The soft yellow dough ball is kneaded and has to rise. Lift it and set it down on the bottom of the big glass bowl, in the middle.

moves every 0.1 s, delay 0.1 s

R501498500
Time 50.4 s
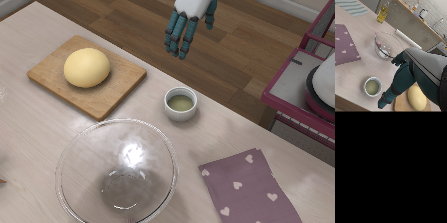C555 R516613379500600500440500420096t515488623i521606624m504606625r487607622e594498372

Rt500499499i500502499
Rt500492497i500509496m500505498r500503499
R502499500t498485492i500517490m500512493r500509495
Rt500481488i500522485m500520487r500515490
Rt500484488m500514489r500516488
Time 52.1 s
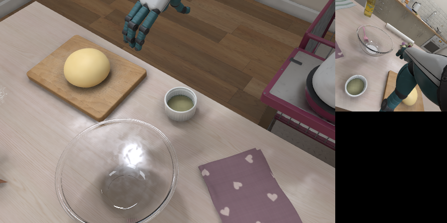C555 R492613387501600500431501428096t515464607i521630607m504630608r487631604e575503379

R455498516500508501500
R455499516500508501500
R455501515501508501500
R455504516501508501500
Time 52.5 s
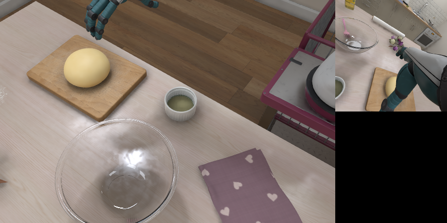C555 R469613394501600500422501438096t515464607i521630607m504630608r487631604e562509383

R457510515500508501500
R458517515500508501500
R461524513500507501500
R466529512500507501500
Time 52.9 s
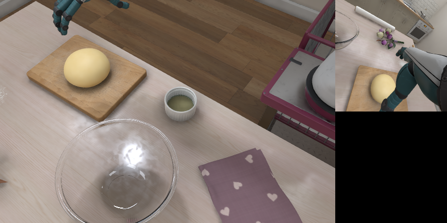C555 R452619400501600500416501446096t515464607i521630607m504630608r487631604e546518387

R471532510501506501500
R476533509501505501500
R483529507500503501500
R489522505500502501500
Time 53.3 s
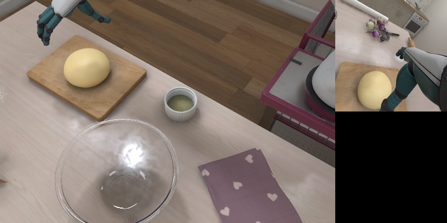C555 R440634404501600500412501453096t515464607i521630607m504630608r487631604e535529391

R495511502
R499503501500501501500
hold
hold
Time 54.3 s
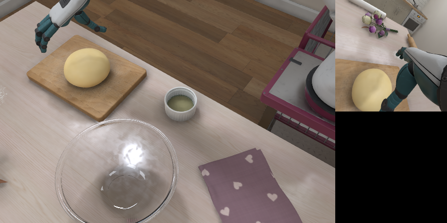C555 R438638405500600500411500455096t515464607i521630607m504630608r487631604e533531392

hold
R505506499
R509515498
R510525498
R508530498
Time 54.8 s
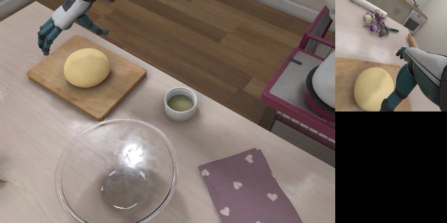C555 R440645404500600500411500455096t515464607i521630607m504630608r487631604e533533394

R505531499
R502528500
R501523499
R502519500
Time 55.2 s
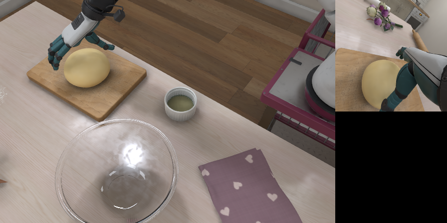C555 R441657404500600500411500455096t515464607i521630607m504630608r487631604e529539400

R502515500
R501512500
R501506500
hold
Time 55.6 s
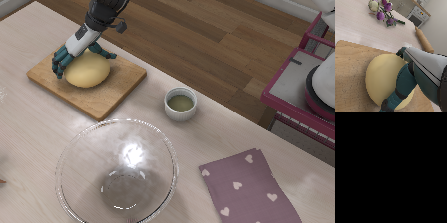C555 R441664404500600500411500455096t515464606i521630607m504630608r487631604e528543402

hold
R501501500t500504504i500494505m500494505r500494505
R501503500t500512510i500488510m500488510r500488510
R501503500t500512510i500488510m500489510r500488510
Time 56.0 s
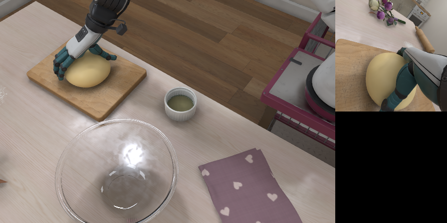C555 R441664404500600500411500455096t514466609i521624612m504624613r487625609e527543402

R501503500t501508507i500487509m500488509r500488509
R502505500t501498498i500489507m500488508r500488508
R502506501t501495494i500498500m500486506r500487506
Rt500496495m500485504r500486503
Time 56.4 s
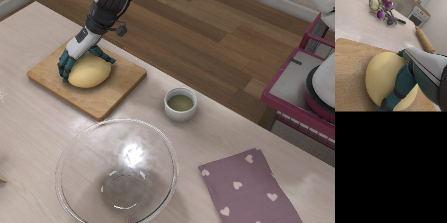C555 R441665404500600500411500455096t515466610i521618617m504613623r487611620e527544403

Rm500485503r500487502
Rr500502500
Rm500487502
Ri500501500
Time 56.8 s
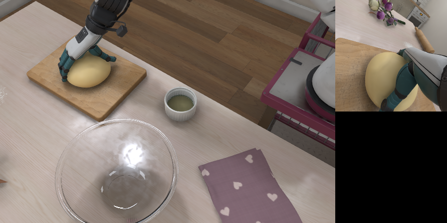C555 R440665404499600500411499454096t515464607i521619616m504610623r487610620e528544404

Rt500506504i500497502m500497501r501499500
Rt500516509i500490504m500493501r501497501
Rt501526514i500483506m500488502r500494502
Rt501530513i499480506m500485503
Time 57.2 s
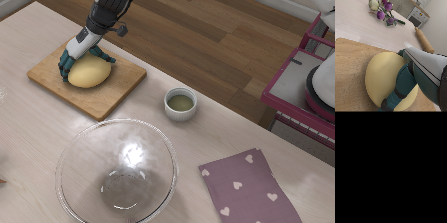C555 R441665404499600499411499454096t516475615i521613618m504610623r487609621e528544404

Rt501529510i499481507m500482504r500495501
Rt501528508i500483506m500483503r501493502
Rt501528506i500483505m500483502r501493502
Rt500530504i500480505m500481500
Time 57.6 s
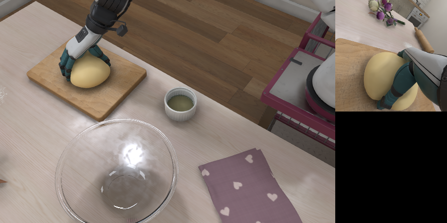C555 R440665404499600499411498454096t516488622i521605622m504604625r488603622e528544404

Rt500529503i499480505m500481500
Rt500534503i499476506m501478500
R504505500m501480500
R504502500t500531502i500478504r500498500
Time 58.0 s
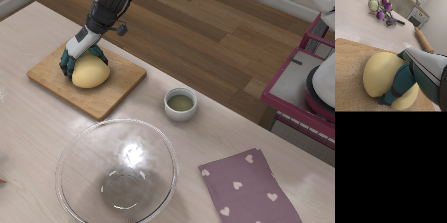C555 R440664404499600499411499455088t515494623i520600626m504595625r488600623e528544404

R504497500t501531501
R504489499t501535502i500474500m500480498r500499500
R504480497t501536502i500474499r500499500
R504469493501499500500t501535501i500477498m500483497r500498500
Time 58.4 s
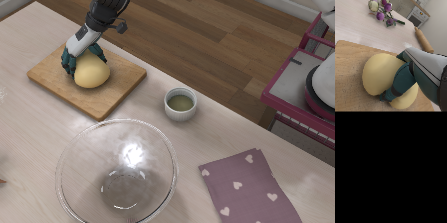C555 R442661403500600499411500455070t515502626i521588627m504586626r488598623e529541402

R506461488501498500500t501533499m500485497
R509456478500496500500t501532498
R512457471500495500500i500483498m500485497r500499500
R514460465500494500500t501530497i500483498
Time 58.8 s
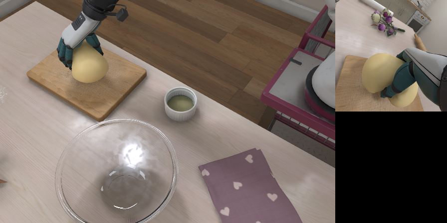C555 R445645395500600500413500450061t515508627i521585626m504583626r488597623e536529393

R516465461500494500500t501530496i500483498m500485497r500498500
R516469459500493500500i500483498m500485497
R517472457499492500500t501529495i500482498m500485497
R518476456499492500500t501527495m500485497r500499499
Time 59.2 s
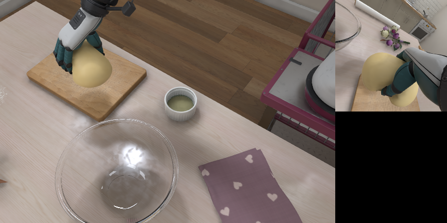C555 R451633377499600500419500441054t516513626i521582625m504581625r488595623e544519384

R518480455500492500500t501522496i500485498
R519484453500491499500t501515498i500488499m500487498
R519488452500491499500t500509498i500492499r500499500
R519491453500490500500t500506499i500494500m500490499
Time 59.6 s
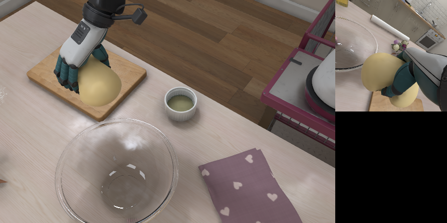C555 R459627356500600500427500431055t516509625i520580625m504578626r488594622e550514376

R519494452500490500500t500505500i500496500
R519496453500490500500t500505500i500497500
R519497452499490500500t499505500i501497500m500492499r500501500
R519499454499490500500t499505500i501498500
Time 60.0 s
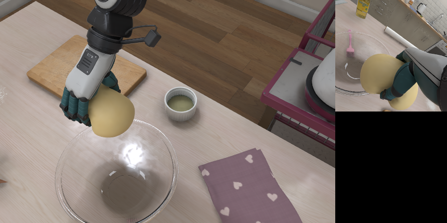C555 R467627335500600500439500421061t516502624i520581626m504577627r488593622e552512370

R518501456500490500500t499505500m500493498
R516503462500492500500t499505500i500499499r500501499
R513504469500494500500
R510503476499495500500t499505501i500499500e494504490
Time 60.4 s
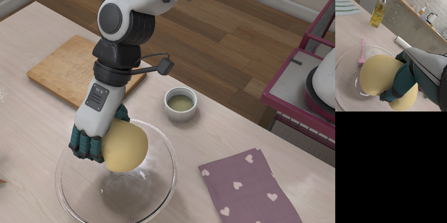C555 R473630318500600500449500414064t516500624i521581625m504576627r488594621e551513366

R507502484499496500500r500499500
R505499492500498500500m500494498
hold
Rt500506500
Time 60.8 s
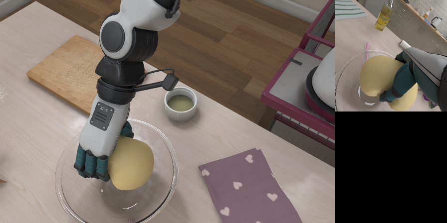C555 R475631314500600500452500412065t515499624i521582626m504577627r488594621e550513364

hold
R501498500m500494499
R500507499i500499500
R500517499
R500529499
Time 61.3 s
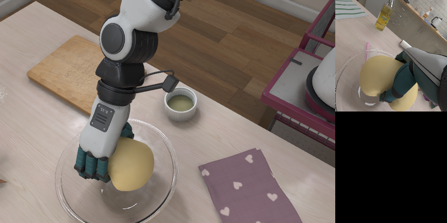C555 R475634314500600500452500412065t516499624i521582626m504577627r488594621e547516365

R500536498
R500540498
R501538500
R501532500
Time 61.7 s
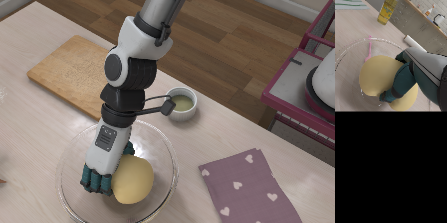C555 R474652313500600500452500412066t516499624i521582626m504577627r488594621e533527373

R501525500
R502516500
R502510500
R502507500
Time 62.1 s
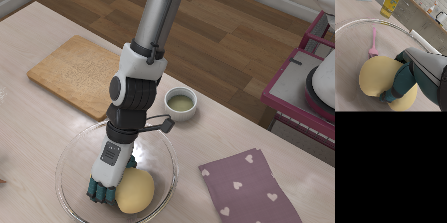C555 R474663313500600500452500412066t516499624i521583626m504577627r488594621e525537382

R502506500
R502503500
R501501500
hold
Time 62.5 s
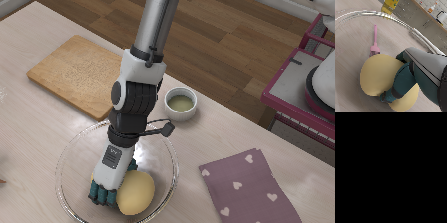C555 R474666313500600500452500412066t515499624i521583626m504577627r488594621e524540385

hold
R502500500
R502499500t499503501i500503500m500501499r500501500
R501497500t499497501i500511501m500514500r500505500
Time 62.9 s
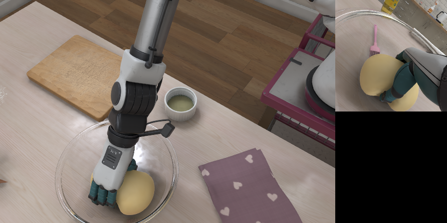C555 R474666313500600500452500412066t515499624i521583626m504577627r488594621e523540385

R501495500t500495501i500515500m500520499r500507500
R501494500t500496500i501513499m500520498r500506500
R501492500t501498500m500511498
R502489500m500504499
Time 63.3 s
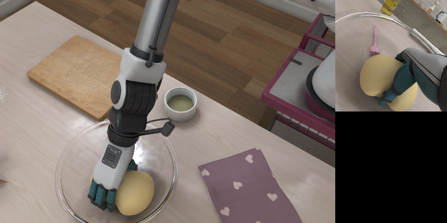C555 R474665313500600500452500412092t515492624i521600626m504599626r488601621e525538383

R502486500e509485483
R501480500t500501500e514479476
R501472500e520474472
R502462501e527469470
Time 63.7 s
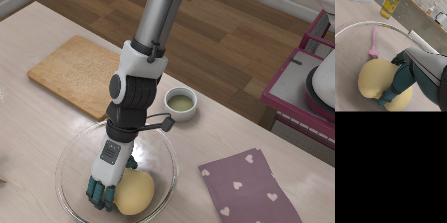C555 R474658313500600500452500412093t515492624i521601625m504601625r488601621e531529374

R502454502e534467471
R504450504
R506450509
R509454514
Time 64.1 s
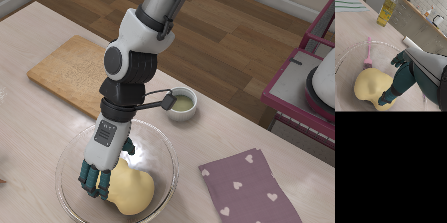C555 R475638314500600500452500412093t515492624i521601625m504601625r488601621e547515365

R511459517
R510469516
R508480512
R505489507
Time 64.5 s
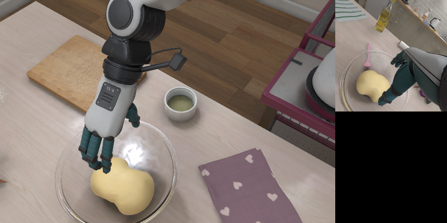C555 R478623321500600500452500412093t515492624i521601625m504601625r488601621e559508365

hold
hold
hold
hold
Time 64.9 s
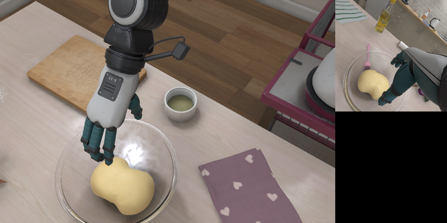C555 R479622322500600500452500412093t515492624i521601625m504601625r488601621e560508365

hold
hold
hold
hold
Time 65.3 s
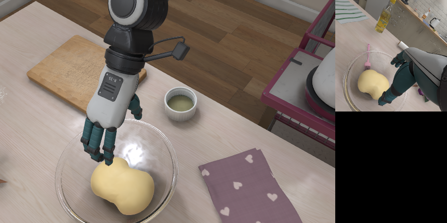C555 R479622322500600500452500412093t515492624i521601625m504601625r488601621e560508365

hold
hold
hold
hold
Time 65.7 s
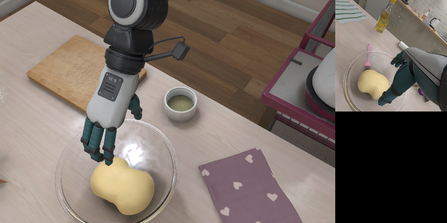C555 R479622322500600500452500412093t515492624i521601625m504601625r488601621e560508365

done
